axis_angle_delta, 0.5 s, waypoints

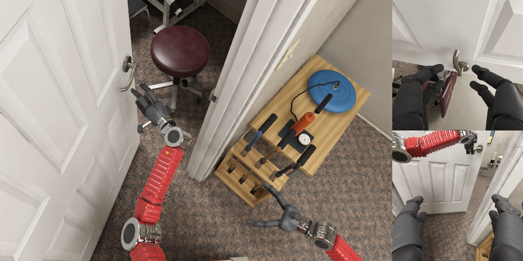R 443 -73 849, 53 80 -28, 85 -51 15, 126, tips 18 -74 147, 18 74 147, -18 74 147, -18 -74 147. L 829 358 959, 82 55 -19, 11 18 98, 52, tips 18 34 147, 18 -34 147, -18 -34 147, -18 34 147. Camera 257 316 1891, 41 -15 -90, -6 -99 14

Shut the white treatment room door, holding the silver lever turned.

right position: 0.0 0.0 0.0; rotation: 0.88 0.47 0.03 0.8
left position: 5.7 3.8 -1.3; gripper: 3.4; thumb: 0.0 -1.0 0.0; index: 0.0 0.9 0.0; middle: 0.0 0.9 0.0; ring: 0.0 -0.9 0.0
